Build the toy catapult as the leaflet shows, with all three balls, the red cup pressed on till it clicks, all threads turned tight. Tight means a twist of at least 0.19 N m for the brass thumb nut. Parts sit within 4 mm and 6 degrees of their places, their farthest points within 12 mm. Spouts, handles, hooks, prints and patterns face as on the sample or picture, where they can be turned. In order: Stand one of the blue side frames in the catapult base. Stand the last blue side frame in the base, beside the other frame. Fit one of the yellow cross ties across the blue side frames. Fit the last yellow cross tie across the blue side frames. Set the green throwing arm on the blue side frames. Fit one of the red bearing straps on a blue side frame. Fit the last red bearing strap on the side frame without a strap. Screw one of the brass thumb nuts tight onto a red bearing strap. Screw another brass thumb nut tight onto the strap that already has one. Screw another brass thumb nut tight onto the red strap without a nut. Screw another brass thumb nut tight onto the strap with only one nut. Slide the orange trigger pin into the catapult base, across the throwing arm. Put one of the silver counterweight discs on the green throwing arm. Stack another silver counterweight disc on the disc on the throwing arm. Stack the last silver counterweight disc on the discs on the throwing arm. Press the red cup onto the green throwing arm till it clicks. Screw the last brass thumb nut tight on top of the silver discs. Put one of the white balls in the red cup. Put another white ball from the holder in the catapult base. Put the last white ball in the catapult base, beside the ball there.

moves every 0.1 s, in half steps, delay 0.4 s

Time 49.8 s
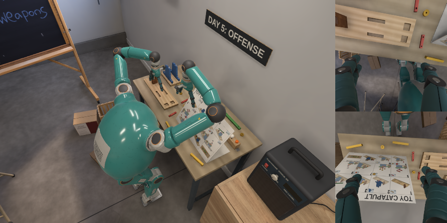C548 R530717471501600500445501584126t500425646i512574647m488574647e558675404 L481744538501600500556500417126t500575645i512426647m488426647e415700569

hold
R498492499e507508507 L500492500
R497476498501500498500e518516520 L498476499501500498500e504496505
R497460498e519508525 L498458499e505486506
R497446498501500498500e510494521 L500448500501500498500e505474503
R497442498e502488521 L498442499501500498500e507474500
R498450499e496484517 L498448499e507476500
R500460500500500500500e493482510 L500460500e506478499
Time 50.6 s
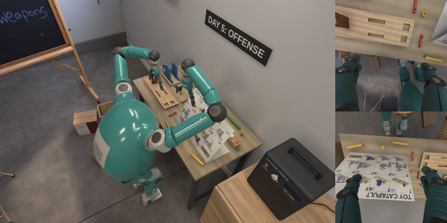C548 R530713470501600500445500584126t500425646i512574647m488574647e560677406 L481740538501600501556500417126t500575645i512426647m488426647e415700570

R502466501e492486509 L500466500e506482499
R501480503e494494508 L502480501e505494496
R505494503499500502500e493502503 L502494501499500502500e505498496
R507500505498500503500e494502501 L503500502499500502500e507504497
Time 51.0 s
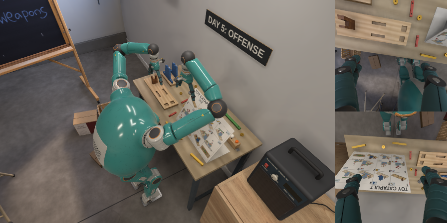C548 R529701470502600501445500584126t500425646i512574647m488574647e561674410 L481728538502600501556500417126t500575645i512426647m488426647e417694570

Re501510503 L502510501498500503500e509512501
hold
hold
hold
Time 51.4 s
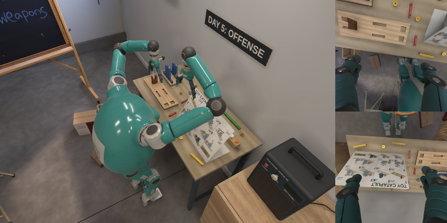C548 R530696470502600501445500583126t500425646i512574647m488574647e559672411 L481724538502600501556500417126t500575645i512426647m488426647e418692569

L504502515500492500500t500495500i500505500m500505500e491492499
L511508537500480500500t500488500i500512500m500512500e485488497
L519516561500466500500t500488500i500512500m500512500e485490497
L524522582500456500500t500490500i500511500m500511500e488500499
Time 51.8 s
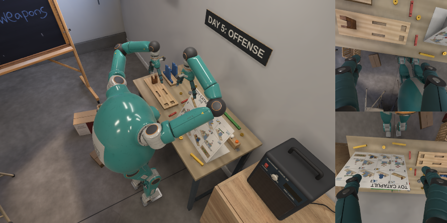C548 R530698471500600500445500584126t500425646i512574647m488574647e560674412 L481726538500600500556500417126t500575645i512426647m488426647e419694569

L527526594500450500500t500493500i500511500m500511500e499512502
L528528600501446498500t500495500i500511500m500511500
L530530601503444499500t500495500i500511500m500511500
L530530601502444501500t500494500i500511500m500511500
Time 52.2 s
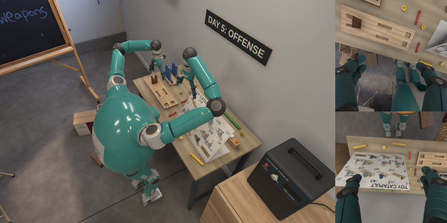C548 R530698471500600500445500584126t500425646i512574647m488574647e559674412 L484728548500600499570500429108t500563646i512438647m488438647e416692569

L530528601502446501500t500492500i500511500m500511500
L531528604503446499500t500492500i500511500m500511500
L530528601501446498500t500491500i500512500m500512500
L532528602501444498500t500491500i500512500m500512500
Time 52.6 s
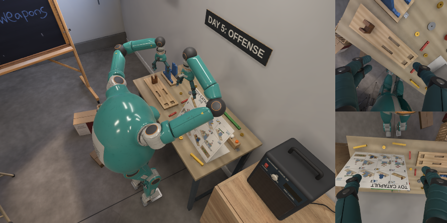C548 R530698471500600500445501584126t500425646i512574647m488574647e559674411 L490735570500600499593500463088t500556646i512451647m488451647e418695570

L533528600503444499500t500491500i500512500m500512500
R500500500 L532528598503446499500t500491500i500512500m500512500
L529534588503452499500t500489500i500506500m500506500
L524538570503462499500t500488500i500505500m500505500
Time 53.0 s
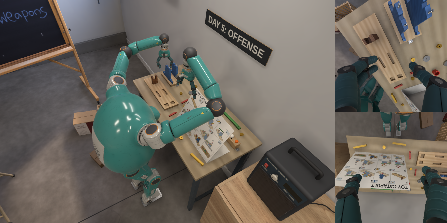C548 R530697471500600500445501584126t500425646i512574647m488574647e559674411 L496741592500600499600500503065t500546646i512464647m488464647e426699570

L515538542503478499500t500487500
L508532517503492499500t500495499i500505499m500505499
L502520504t500485495i500513496m500513496
Lt500497500i500499500m500499500
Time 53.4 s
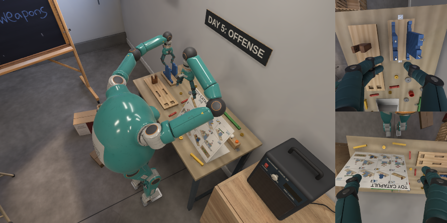C548 R530698471500600500445501584126t500425646i512574647m488574647e559674411 L502748612500600499592500540041t500534646i512476647m488476647e442702568

L501500498500500500500t500499501i500496501m500496501
hold
L500502500
L499514502
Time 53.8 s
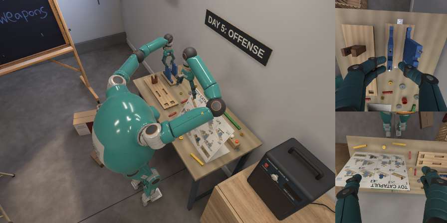C548 R530697471500600500445501584126t500425646i512574647m488574647e559674411 L503754616500600500589500546019t500521644i512484645m488484645e449704566

L496530502
L494538501502500501500
L496538502
L496536502
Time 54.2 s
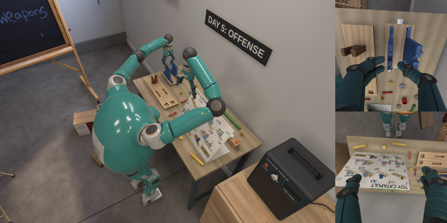C548 R530697471500600500445500584126t500425646i512574647m488574647e559674411 L503754616500600500589500546027t500523646i512478647m488478647e449704566

L500530500
L500516500
hold
L500500500
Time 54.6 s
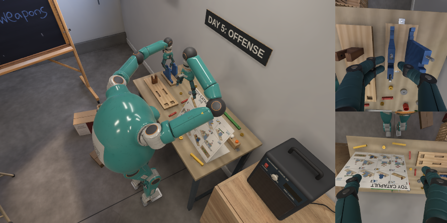C548 R530698471500600500445501584126t500425646i512574647m488574647e559674411 L502762616499600501589500546028t500523646i512478647m488478647e447708566

hold
Lt500495500i500505500m500505500
Lt500494500
Lt500494500i500505500m500505500
Lt500494500i500505500m500505500
Lt500494500i500505500m500505500
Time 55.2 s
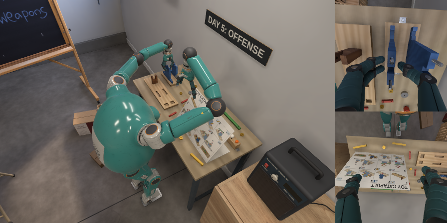C548 R530697471500600500445501584126t500425646i512574647m488574647e559674411 L502766616499600501589500546028t500523646i512478647m488478647e447710566

Lt500494500i500506500m500506500
Lt500499500i500503500m500503500
Lt500486493i500511495m500511495
Lt500473484i500520490m500520490
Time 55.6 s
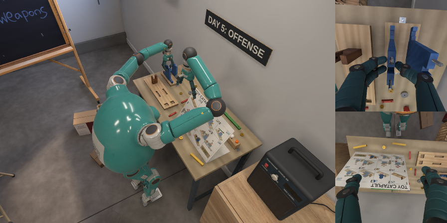C548 R530697471500600500445501584126t500425646i512574647m488574647e559674411 L502766616499600501589500546015t500516646i512484647m488484647e447710566

Lt500464476i500528485m500528485
Lt500466477
Li500528485
Lm500528485
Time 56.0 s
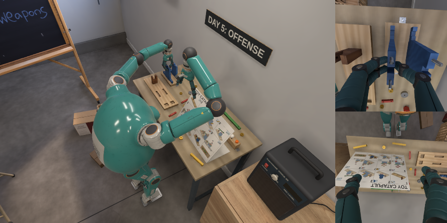C548 R530698471500600500445501584126t500425646i512574647m488574647e559674411 L502766616499600501589500546009t500513646i512487647m488487647e447710566

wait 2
L502484501
L502470501
L500460500
L498458499
L500456500
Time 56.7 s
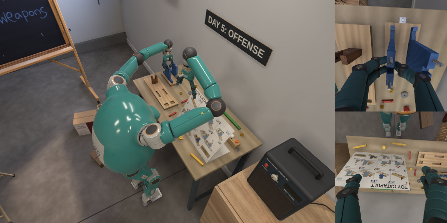C548 R530697471500600500445501584126t500425646i512574647m488574647e559674411 L502765616499600501589501546007t500511645i512487646m488487646e447710566

L499458497
L492458480
L483458457
L473462433
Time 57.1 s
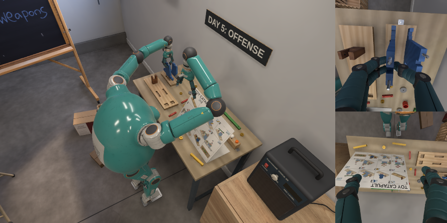C548 R530697471500600500445501584126t500425646i512574647m488574647e559673411 L502757616499600501589500546007t500511645i512487646m488487646e447706566

L467470414
L462474403
L461472395
L461476395
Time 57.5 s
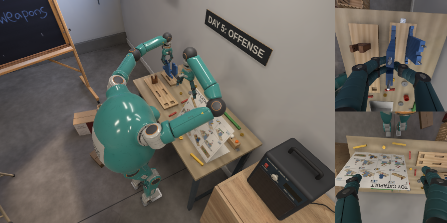C548 R530698471500600500445500584126t500425646i512574647m488574647e559674411 L500748610499600501589500546007t500511645i512487646m488487646e442702568

L461484398
L463510402
L467540407
L473562423496500499500
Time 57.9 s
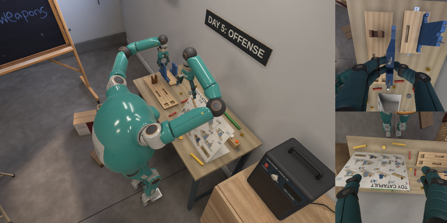C548 R530697471500600500445500584126t500425646i512574647m488574647e559674411 L492742589500600502589499546007t500511644i512487646m488487646e424700570

L480574440
L488564468
L495546487t500468479
L499524497
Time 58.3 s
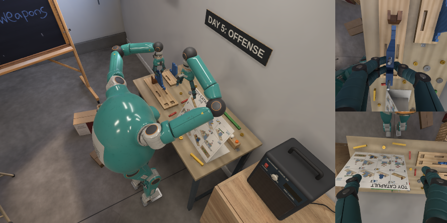C548 R530698471500600500445500584126t500425646i512574647m488574647e559674411 L485747568500600501589499546007t500511644i512487646m488487646e412698569

hold
hold
hold
L490504500499500494500
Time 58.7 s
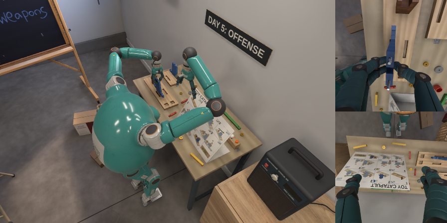C548 R530697471500600500445501584126t500425646i512574647m488574647e559674411 L483759562500600500589500546007t500511645i512487646m488487646e408701569

L481508499498498489500
L478510500499498484500
L480508501499498487500
L487508501500498493500
L497506501
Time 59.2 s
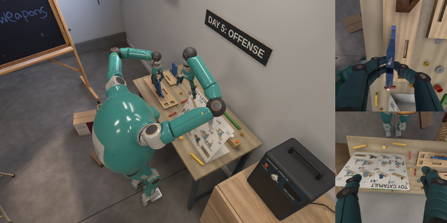C548 R530698471500600500445500584126t500425646i512574647m488574647e559674411 L482760562502600500589499546007t500511645i512487646m488487646e407700569

L500504500
L497502501
L494502501
L492502502
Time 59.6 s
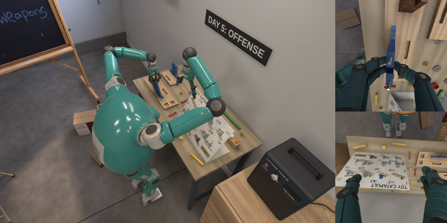C548 R530697471500600500445500584126t500425646i512574647m488574647e559674411 L478762562510599499588491548007t500511645i512487646m488487646e398696566

L495502504499500502500
L499500504
L506502502503502507500
L509504497505502511500
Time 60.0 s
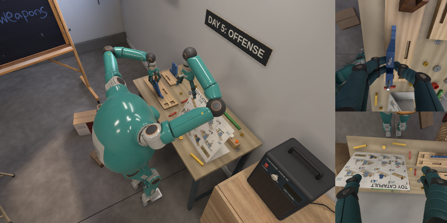C548 R530697471500600500445500584126t500425646i512574647m488574647e559674411 L478762562510599500587491548007t500511645i512487646m488487646e398696566

L512506494506500512500
L513506495506500512500
L514506497500500510500t500468480i500529484m500529484
L514506500496500509500
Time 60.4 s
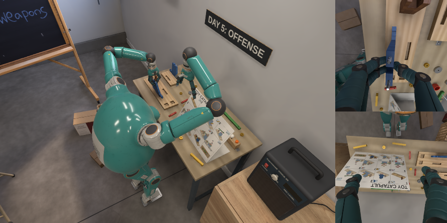C548 R530697471500600500445501584126t500425646i512574647m488574647e559674411 L477762563508600500588493547007t500511644i512487646m488487646e399697567

L512508504493500510500
L512510504494500508500
L507510500497500505500
hold
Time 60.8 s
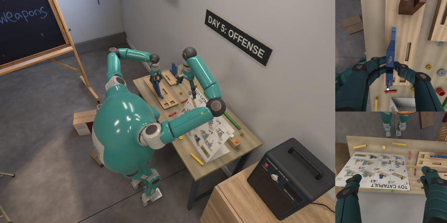C548 R530697471500600500445501584126t500425646i512574647m488574647e559674412 L480762562501600503588498547007t500511644i512487646m488487646e406701569

hold
L501504498
L501498498
L501494498
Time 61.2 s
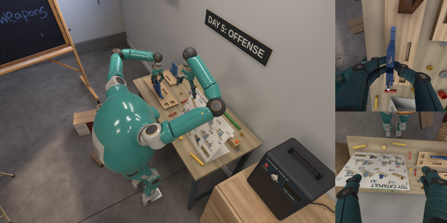C548 R530698471500600500445501584126t500425646i512574647m488574647e559674411 L482762563495600499588505547007t500511644i512487646m488487646e410704570

L501490498500500500500
hold
L500496500
hold
hold
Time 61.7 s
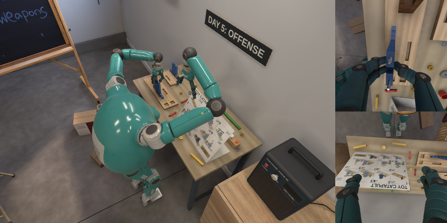C548 R530698471500600500445501584126t500425646i512574647m488574647e559674412 L482762563495600499588505547007t500511645i512487646m488487646e411703570

L491500499501500491500
L482500498500500483500
L478500497501500481500
L480502498501498481500
L488504499
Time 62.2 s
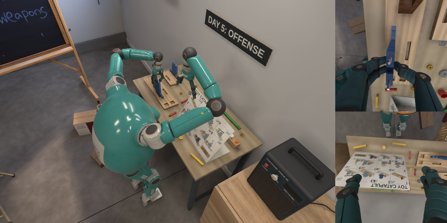C548 R530697471500600500445501584126t500425646i512574647m488574647e559673411 L482761563495600499588505547007t500511645i512487646m488487646e411703570

L498504499
L501504498
L497502501
L494500501
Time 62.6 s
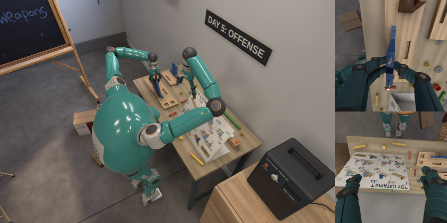C548 R530697471500600500445500584126t500425646i512574647m488574647e559673411 L478761562508600500588493547007t500511645i512487646m488487646e399697567

L493500503
L495500504
L498502506499502502500
L504504501503502507500
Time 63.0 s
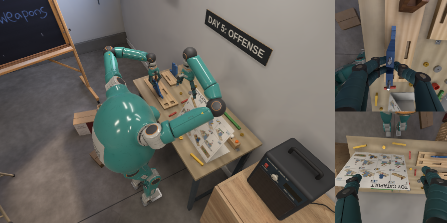C548 R530698471500600500445501584126t500425646i512574647m488574647e559674411 L478762562509600499588492547007t500511645i512487646m488487646e398697566

L511504495505500511500
L513504492506500512500
L513506495506500512500
L513504499502500511500
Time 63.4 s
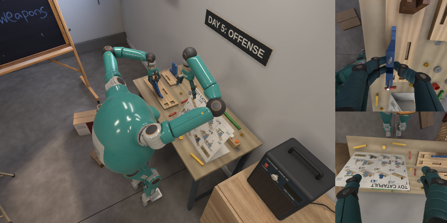C548 R530697471500600500445500584126t500425646i512574647m488574647e559673411 L477762563509600499588492547007t500511645i512487646m488487646e397696566

L512504504496500509500
L511506505493500510500
L511506505493500507500e524508504
L508506503495500504500t500469481i500530483e515502503
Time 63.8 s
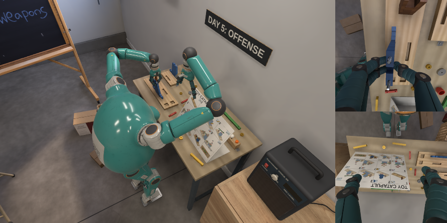C548 R530697471500600500445501584126t500425646i512574647m488574647e559674411 L479763562502600503589497546007t500511644i512487646m488487646e404701568

L502506501
hold
hold
L499514502
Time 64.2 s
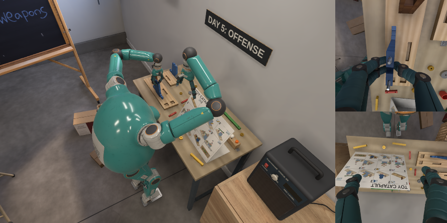C548 R530698471500600500445501584126t500425646i512574647m488574647e559674412 L482763563495600499588504547007t500511645i512487646m488487646e410704570

L499524502
L500532500
L498532499
L497518501
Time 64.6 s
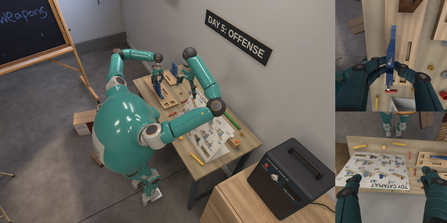C548 R530697471500600500445500584126t500425646i512574647m488574647e560674412 L482763563495600499588505546007t500511645i512487646m488487646e411704570

L497504501t500467478i500527486m500527486
L498502499
hold
hold
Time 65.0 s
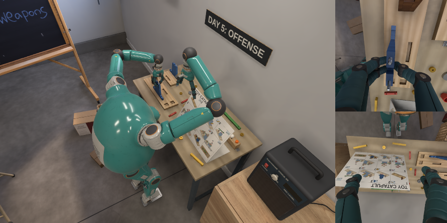C548 R530697470500600500445500584126t500425646i512574647m488574647e560674412 L482766563495600499588505547007t500511644i512487646m488487646e411705570

hold
Lt500474485i500522490m500522490
L500502500t500491496i500508497m500508497
L500500500t500501500i500499500m500499500
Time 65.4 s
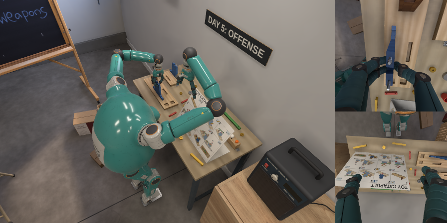C548 R530698471500600500445501584126t500425646i512574647m488574647e560674412 L482766563494600499588506546007t500511644i512487646m488487646e411705570

L500498500t500502500i500498500m500498500
L500484500t500503500i500497500m500497500
L502466501t500503500i500497500m500497500
L503446509t500505500i500497500m500497500
L504434522m500497500
L507428546501498498500m500499500
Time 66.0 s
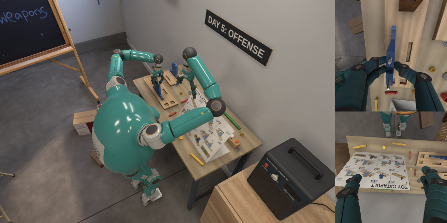C548 R530697471500600500445501584126t500425646i512574647m488574647e560674412 L482765563494600499588506546012t500514645i512485647m488485647e411705570

L510432570501496498500
L512446588501494498500
L512466598501494498500
L511488604502494497500
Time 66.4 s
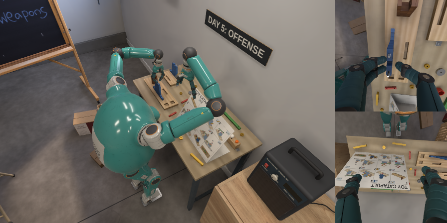C548 R530697471500600500445501584126t500425646i512574647m488574647e560674412 L483755565495600499588505547020t500518645i512482647m488482647e411701570

L513502608
L513512611502496497500
L514514610502494497500
L512514606
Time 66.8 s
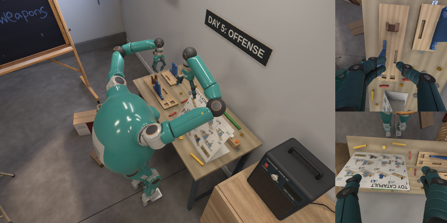C548 R530697471500600500445501584126t500425646i512574647m488574647e560674412 L485743583496600499587504550021t500519645i512481647m488481647e415699570

L512512596504496498500
L511510573504496498500
L507506546
L503504524
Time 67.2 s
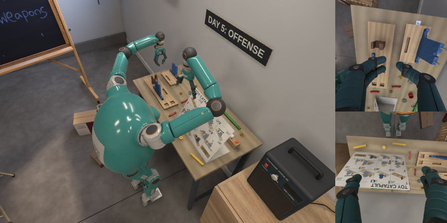C548 R530697471500600500445501584126t500425646i512574647m488574647e560674412 L487744607499600498585502553021t500520645i512481647m488481647e425701570

hold
hold
hold
B501500499
